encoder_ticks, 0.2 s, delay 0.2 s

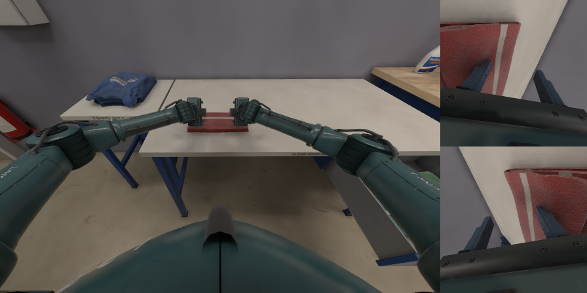R joints 70 21 -79 74 23 -48 -23, 706 -70 878, 84 16 -52, -53 1 -85, 75. L joints 74 24 -86 75 25 -47 -19, 707 91 877, 84 -14 -52, 53 0 85, 76. Torso joints 328. Base. Head 0 46. Camera 110 0 1258, 70 0 -72, 0 -100 0
2840,2292,1149,2889,2309,1501,1784,75,2891,2324,1067,2903,2332,1519,1832,76,328,0,0,2048,2048,2569

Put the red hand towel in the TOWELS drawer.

2827,2342,1137,3012,2277,1439,1837,76,2885,2373,1052,3023,2298,1458,1888,76,328,0,0,2048,2047,2569
